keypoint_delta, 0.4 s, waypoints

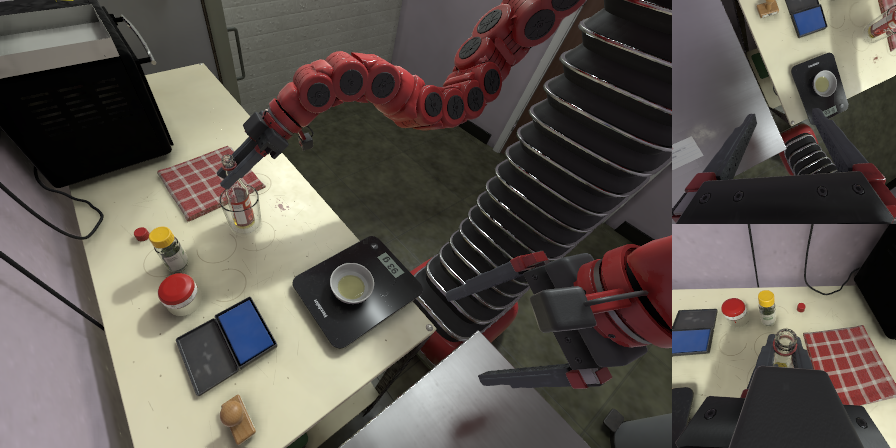R -188 427 452, -71 63 -33, -42 1 91, 21. L 173 342 127, -33 93 16, -28 -26 93, 80. Camera 1529, 4 78 63, 100 -5 0

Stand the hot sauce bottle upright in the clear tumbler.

R501507501491500519509500480 L501500500
